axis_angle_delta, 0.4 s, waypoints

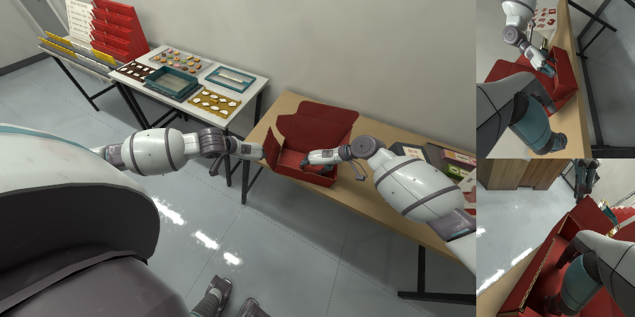R 677 -24 23, 18 4 -98, -24 97 0, 40, tips 22 16 153, 21 99 154, 8 54 93. L 555 227 102, 56 17 -81, -42 90 -10, 28, tips 21 -24 153, 22 -91 154, 9 -54 93. Base. Camera 130 38 721, 49 30 -82, 52 -85 0

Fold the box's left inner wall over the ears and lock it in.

right position: -0.2 -0.1 -1.3; rotation: 0.60 0.78 0.18 1.0; gripper: 3.7; thumb: 0.4 0.1 0.0; index: 0.2 -0.1 0.1; middle: 0.0 0.0 0.0
left position: 3.7 -2.4 0.9; rotation: -0.70 0.51 -0.49 18.6; gripper: 3.8; thumb: 0.0 0.4 0.0; index: -0.2 -1.2 0.0; middle: 0.0 0.0 0.0
base: 0.0 0.0 0.0
